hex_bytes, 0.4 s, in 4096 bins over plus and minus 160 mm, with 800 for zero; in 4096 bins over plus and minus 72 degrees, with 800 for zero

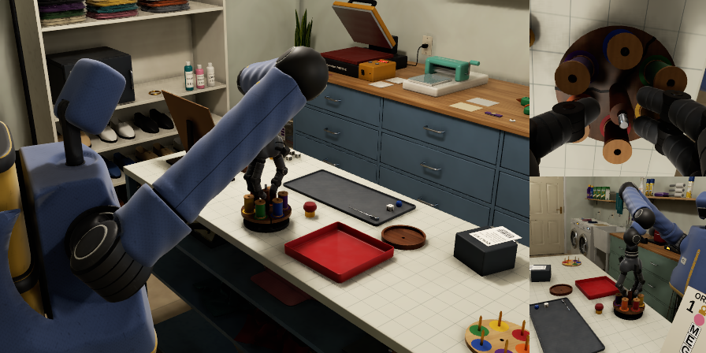R -8 789 1797, -4 100 -4, -76 -6 -65, 32, tips 0 -28 176, 15 26 178, -15 26 178. Camera 899, -1 38 92, 100 2 0

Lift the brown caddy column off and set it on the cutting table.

80280F80A800800800E878008857FD8007617FF80075F800
